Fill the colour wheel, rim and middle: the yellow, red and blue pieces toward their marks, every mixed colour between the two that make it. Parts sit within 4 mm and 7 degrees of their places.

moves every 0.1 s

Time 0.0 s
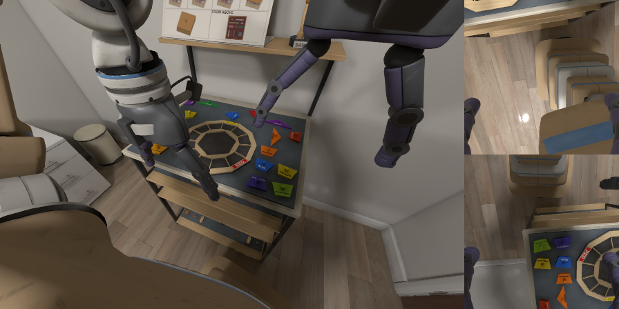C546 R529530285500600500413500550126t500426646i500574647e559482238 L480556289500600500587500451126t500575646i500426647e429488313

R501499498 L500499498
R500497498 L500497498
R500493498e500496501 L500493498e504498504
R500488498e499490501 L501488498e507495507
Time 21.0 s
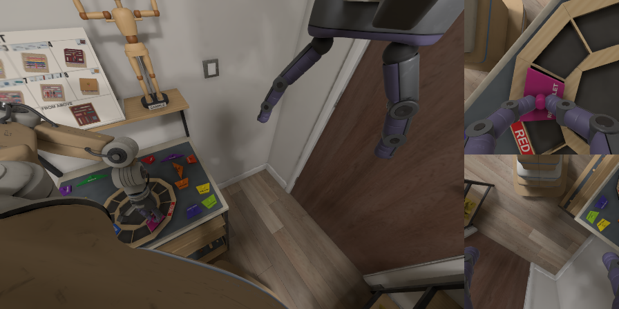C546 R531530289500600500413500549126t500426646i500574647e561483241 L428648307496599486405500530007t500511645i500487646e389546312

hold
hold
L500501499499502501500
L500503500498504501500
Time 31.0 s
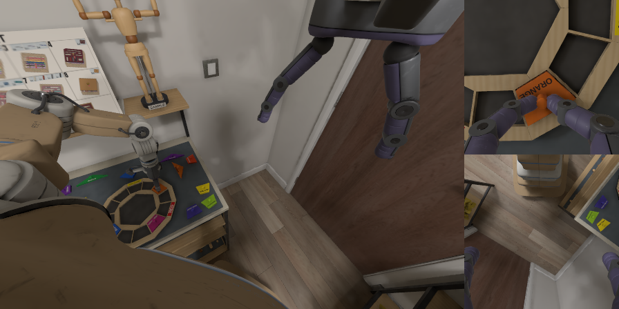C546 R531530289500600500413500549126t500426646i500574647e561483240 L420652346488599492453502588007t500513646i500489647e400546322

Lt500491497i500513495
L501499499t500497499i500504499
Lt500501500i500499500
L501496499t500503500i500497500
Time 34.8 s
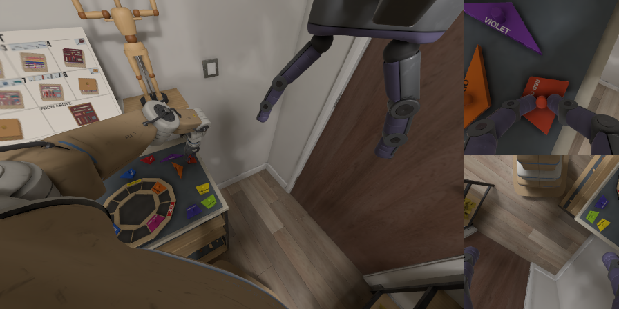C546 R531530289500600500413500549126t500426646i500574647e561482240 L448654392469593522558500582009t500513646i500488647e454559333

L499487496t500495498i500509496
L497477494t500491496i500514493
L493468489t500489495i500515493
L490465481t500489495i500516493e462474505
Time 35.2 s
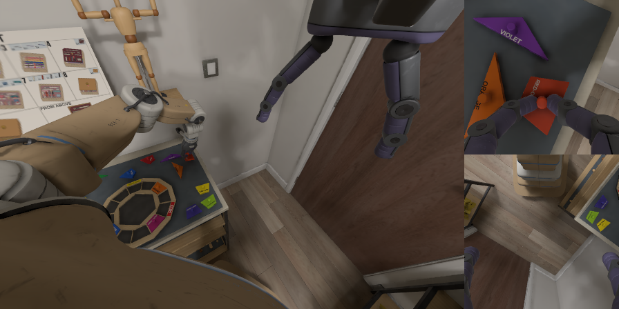C546 R531530288500600500413500549126t500426646i500574647e561482240 L446644389469592523558499582007t500513646i500489646e446550336

L485476471499500500500e458482500
L481488461e457488496
L480497449499500500500e458489493
L481498442
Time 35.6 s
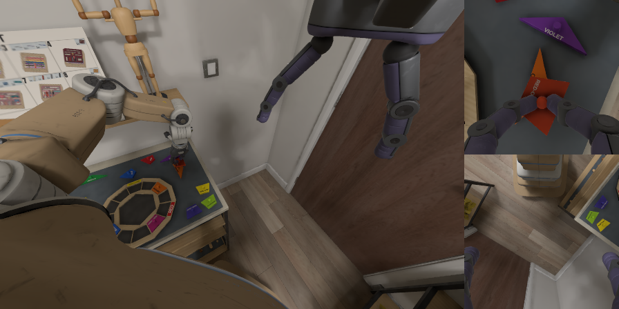C546 R531530288500600499413500549126t500426646i500574647e561482240 L439640371470593523558499581007t500512645i500489646e426543334

L482499438499500500500
L484500437
L486503438499500501500
L487506441
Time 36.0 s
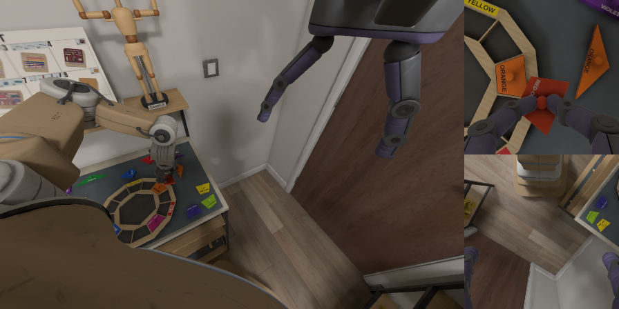C546 R531530289500600499413500550126t500426646i500574647e561483240 L432641346470592524559499581007t500512645i500489646e413543330

L490511452
L494515466498500500500e502510499
L497515481
L499510491
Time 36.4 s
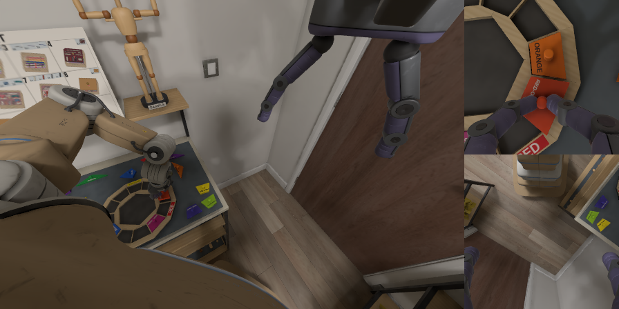C546 R531530289500600500413500550126t500426646i500574647e561483241 L429647334470593522559500581007t500512645i500489646e412548329

L500504496
hold
L500499498
hold
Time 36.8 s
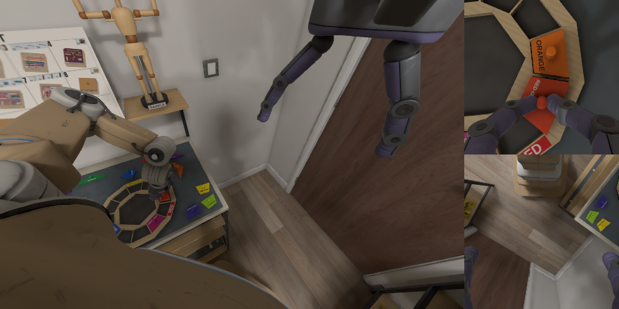C546 R531530289500600500413500549126t500426646i500574647e561483240 L429648334470593522559500581007t500512645i500489646e413548329

L500499499
L501501499501500501500
L501503499501499502500
L501503499
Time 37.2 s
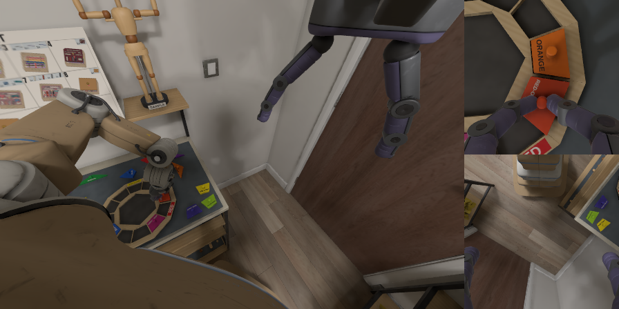C546 R531530289500600500413500549126t500426646i500574647e561483241 L429649334468592522558500581007t500512645i500489646e414549330

L501502499
L500503499
L500503499
L501502499
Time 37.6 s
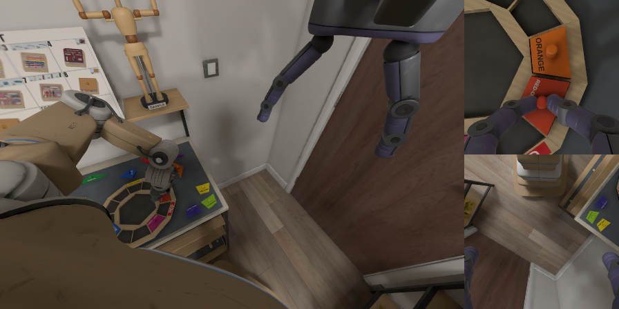C546 R531530289500600500413500549126t500426646i500574647e561483240 L429651334468592522558501581007t500512645i500489646e415551330

L501501499
L501500498
hold
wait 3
L500499499t500492497i500512495
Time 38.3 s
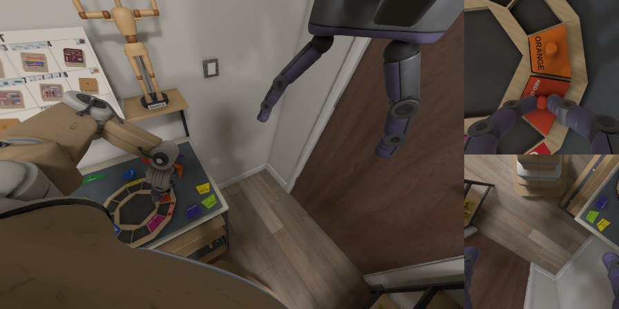C546 R531530289500600500413500549126t500426646i500574647e561483240 L430652334468592522558500581007t500512645i500489646e415551330

Lt500497499i500504499
Lt500501500i500499500
L500497499t500503500i500497500
L500490501t500505500i500495500
L501481506499500499500t500511500i500488500
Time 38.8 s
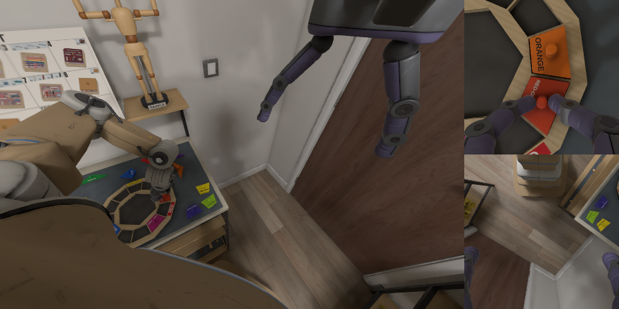C546 R531530289500600500413500550126t500426646i500574647e561483241 L429651335468592522558500581014t500516646i500486646e415550330

L503476520498498497500t500508500i500491500
L504477534497497495500
L504485547496497493500
L505493554495497492500
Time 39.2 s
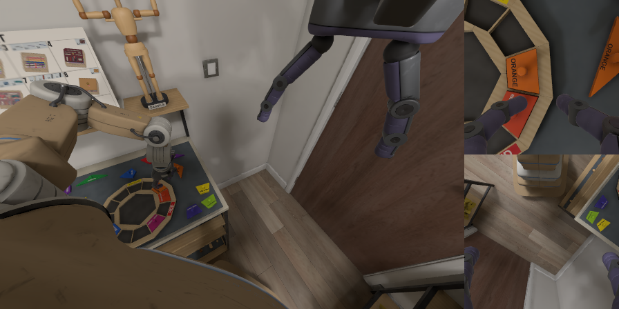C546 R531530289500600500413500549126t500426646i500574647e561483241 L431643349474595517555500583030t500524646i500477646e409544328

L506497556495496492500e513494507
L506498554496496492500
L505500544497497493500
L503503529498498495500
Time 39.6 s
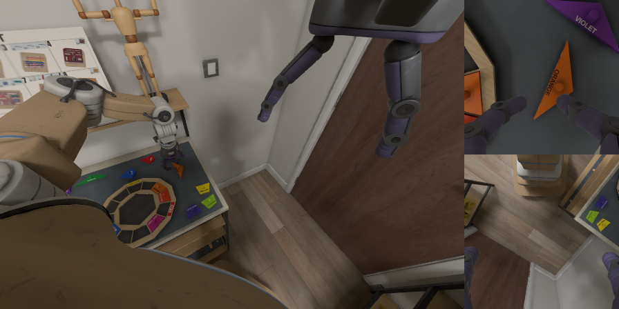C546 R531530289500600500413500549126t500426646i500574647e561482240 L434643371485599508551501586030t500524646i500477646e416543331

L501505516
L500505507501500499500
L500503502
hold
